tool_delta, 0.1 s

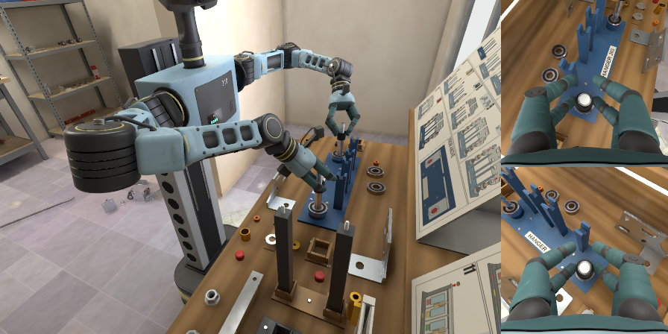R 148 412 549, 66 73 16, 23 0 -97, 21, tips 19 -19 131, 19 18 131, -19 20 132, -19 -19 131. L 271 411 804, -8 73 -68, -99 0 12, 21, tips 19 19 131, 19 -18 131, -19 -20 131, -19 19 131. Base. Camera 543, -5 55 83, 100 10 0

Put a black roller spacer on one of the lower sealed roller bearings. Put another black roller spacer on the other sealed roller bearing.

R473499528500500500501t500500500i500500500m500489496r500510497 L473500529500500500499t500499500i500500500m500511497r500489496 B500500500
